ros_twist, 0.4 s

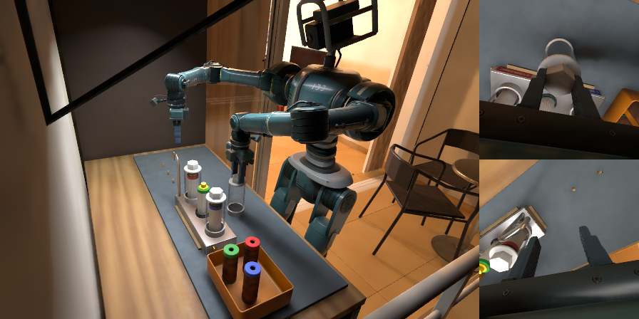R 507 -249 249, -1 1 -100, -33 -94 -1, 56. L 368 -6 166, -1 0 -100, -4 100 0, 35. Base. Camera 824 744 671, -47 -77 -44, -87 49 7

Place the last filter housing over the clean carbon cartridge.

right_twist: {linear: {x: 0.000, y: 0.000, z: 0.000}, angular: {x: 0.00, y: 0.00, z: 0.00}}
right_gripper: {position: 0.056}
left_twist: {linear: {x: 0.012, y: 0.001, z: 0.191}, angular: {x: 0.01, y: 0.02, z: 0.63}}
left_gripper: {position: 0.000}
cmd_vel: {linear: {x: 0.000, y: 0.000}, angular: {z: 0.000}}
